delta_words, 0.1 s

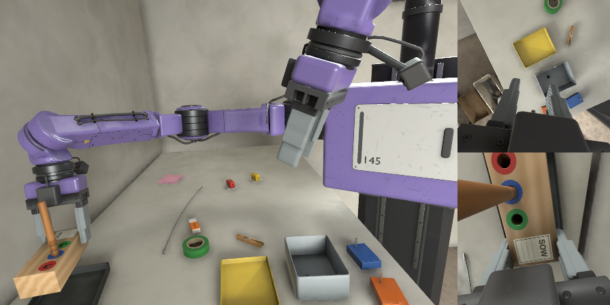R -349 280 463, 4 98 -18, -98 1 -19, 59. L 87 101 355, -29 94 20, 58 0 82, 40. Base. Camera 378, -2 26 96, 100 8 0

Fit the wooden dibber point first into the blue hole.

R right 1 down 2 near 4 tipaway 0 close 10 L right 0 B500500500
